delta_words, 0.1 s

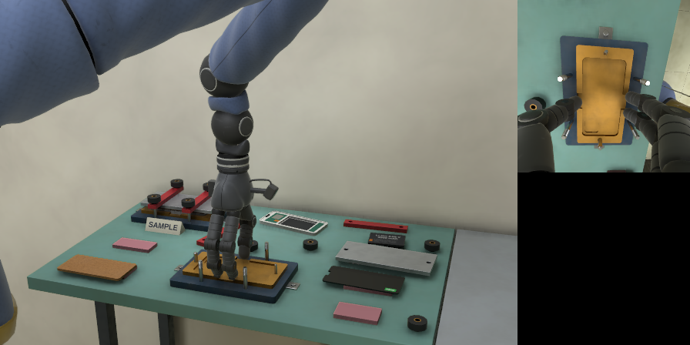R -59 535 1106, -2 100 -5, -35 -6 -93, 72, tips 0 -49 177, 15 46 178, -15 46 178. Base. Camera 1376, -1 31 95, 100 2 0

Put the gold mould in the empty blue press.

R right 1 up 20 away 2 close 1t500501500i500501500m500501500 B500500500
